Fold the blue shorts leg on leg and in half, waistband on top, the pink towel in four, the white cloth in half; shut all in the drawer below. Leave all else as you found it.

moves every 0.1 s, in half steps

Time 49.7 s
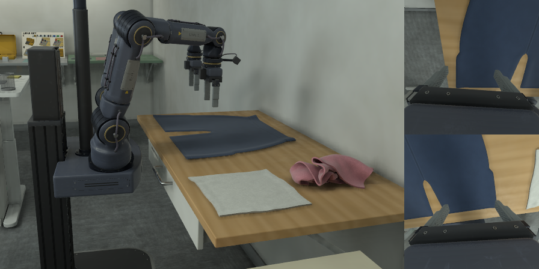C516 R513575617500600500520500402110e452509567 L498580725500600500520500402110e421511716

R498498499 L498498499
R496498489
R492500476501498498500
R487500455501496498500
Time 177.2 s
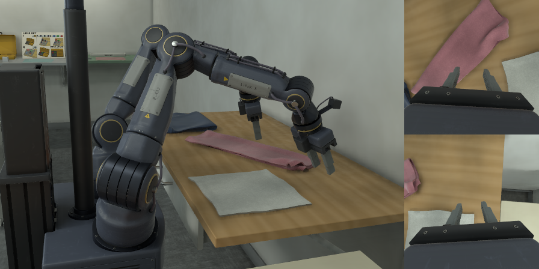C516 R584593503542589519542500409045e486523512 L553592582526594521499522402056e467521599

R487496489496502507500 L560498505474482485500
R487496489497502505500 L557498506479482485500
R488496487497502505500 L557498506482478487500
R488496487496504507500 L555502503490472493500
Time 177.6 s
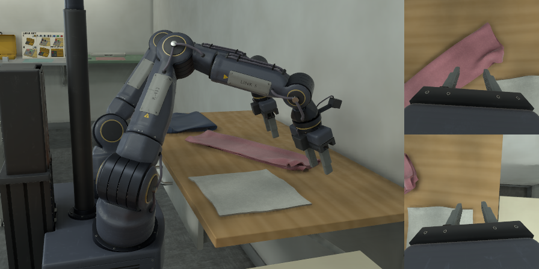C516 R581592501538591517541500409045e485523513 L566593584532594511516506402056e472525601

R490494488496504507500 L553508497499468497500
R490496488498502508500 L551514492503468499500
R488494487498504508500 L549516487504466500500
R487494485496504509500e508508506 L549522482504466502500
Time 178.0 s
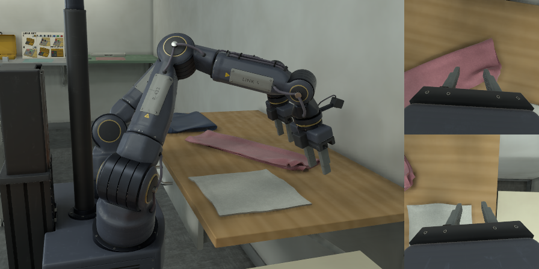C516 R579591499533593514538500408045e486523513 L578596582528594520540508409056e485530594

R488494487496504509500e508508506 L550526476502464501500
R488496487498504508500e508506502 L547528472503466499500
R488494487498502508500 L546530467504466500500
R489494486496502507500 L540530469504470500500
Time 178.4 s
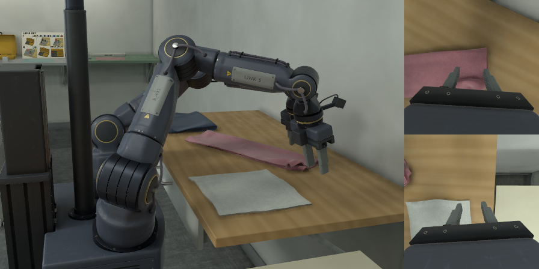C516 R577590496527596511536500407045e487524514 L588603576521594528562510422056e499541581

R490496488497502505500 L533526474503474499500
R492496494498502504500 L523520480500480500500
R494496495498502504500 L516514486500486500500
L508506493
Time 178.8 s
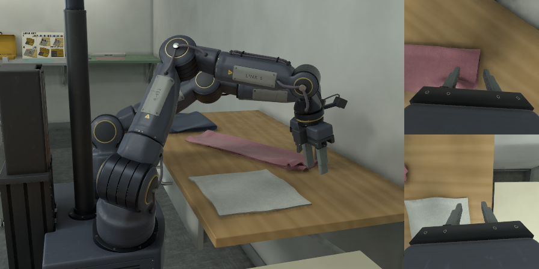C516 R576590494524597509535500406045e487524513 L594607572516594531572510431056e507551571

hold
hold
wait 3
R497500501 L496498503
hold
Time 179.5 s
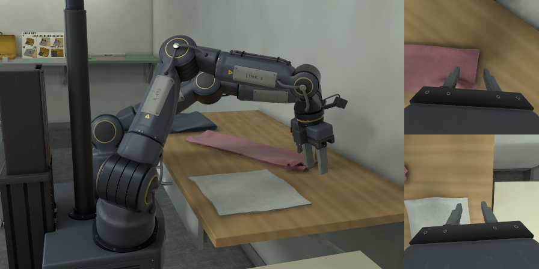C516 R576590494524597509535500406045e487524514 L594607572517594531572510431056e507551571

hold
hold
L496502500
L496506500
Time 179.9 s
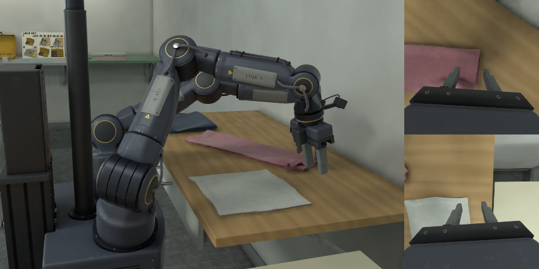C516 R576590495524597509535500406045e487524514 L593607572517594531572510431056e507551571

L497510501
L498512499
L498514499
L496516500
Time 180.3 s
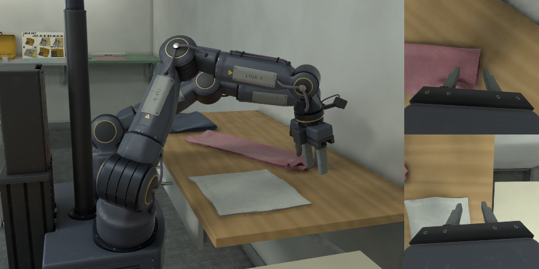C516 R576590495524597509535500406045e487524514 L593610572517594531572510431056e507552572

L496518500
L497518501
L497516501
L497514501
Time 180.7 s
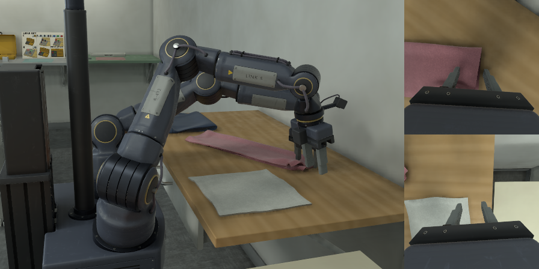C516 R576590495524597509535500406045e487524514 L593615573517594531572510431056e507552573

L497510501
L497506501
hold
hold
L497502501500498500497
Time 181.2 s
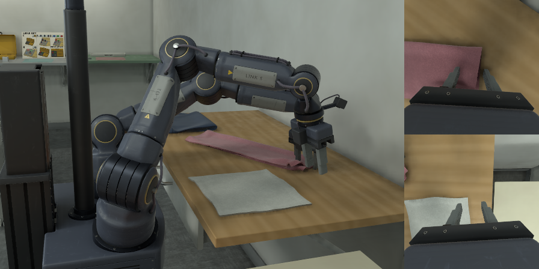C516 R576590495524597509535500406045e487524514 L593616573517594531572510431056e507552573

L495502502500498500496
L494502504
L494502504500500500497
L494502504
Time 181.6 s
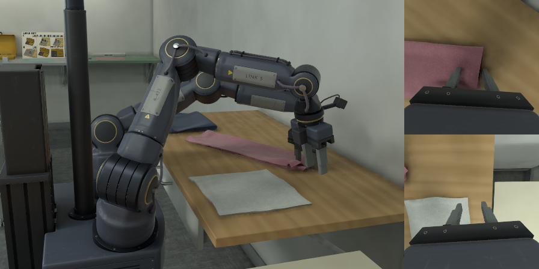C516 R576590495524597509535500406045e487524514 L592616573517593531572510431049e507552573

L494502504502500501497
L493502505
L493502505500500500497
hold
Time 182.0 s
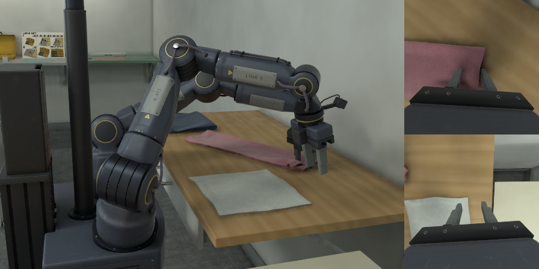C516 R576590494524597509535500406045e487524514 L592616574517593532572510431043e506551574

L496502504500500500497
L496502504
L494502504500500500497
L494502504
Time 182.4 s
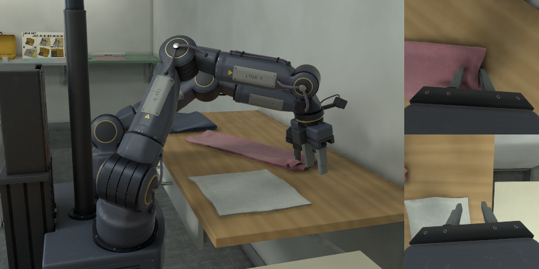C516 R576590495524597509535500406045e487524514 L591616574517593532572511431037e506550575

L494502504500500500497
Le499504511
L496502504500500500497
R497498501 L496502504
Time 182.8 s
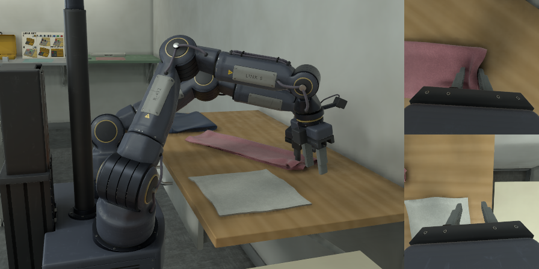C516 R576590495524597509535500406045e487524514 L590615575517593532572511431031e506550576

L494502504498500499497
hold
L497502501500500500497
hold
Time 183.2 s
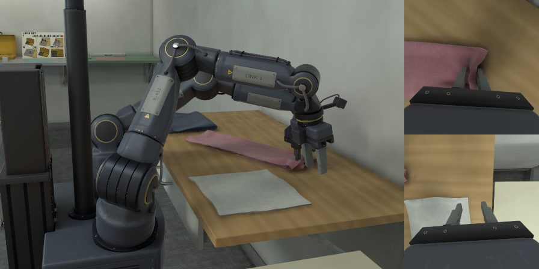C516 R576590495524597509535500406045e487524514 L590615575517593532572511431025e505549577

L498504499500500500497
L498502499500500500494
L498502499500500500494
L498504499500500500494
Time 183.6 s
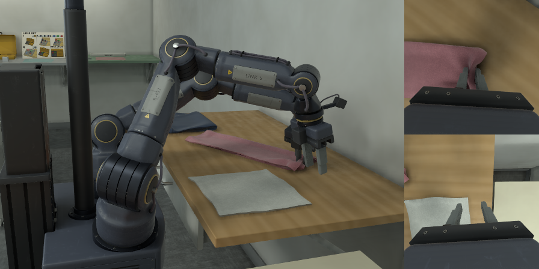C516 R576590495524597509535500406045e487524514 L590615575516593532572511432015e505549577

L498504499498500499494
L498504499498500499495
L498504499500500500495
hold
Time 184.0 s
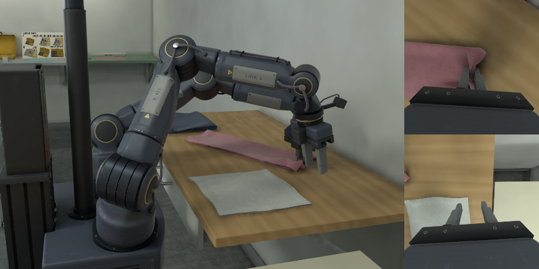C516 R576590495524597509535500406045e487524514 L590615575517593532572511432011e505549577

hold
L497496501498500499500
L494486504496500498496
L490474506496500496500
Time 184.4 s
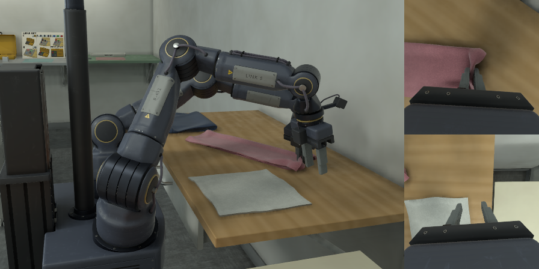C516 R576590495524597509535500406045e487524514 L589613576518593531572509431009e504548578

L487462509494500495500
L481450511492500494500
L479444514493500492497
L479444516493500492500
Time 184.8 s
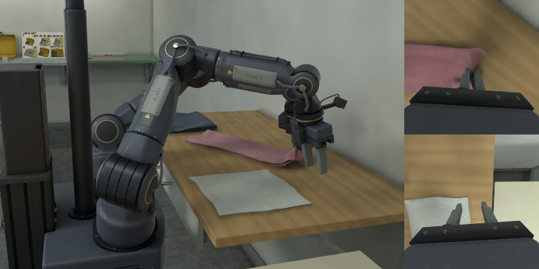C516 R576590495524597509535500406045e487524514 L586603579523594526572502431008e498540583

L478446518493500492500
L475448519493500492500
L473444522491500491500
L471446521489500490500
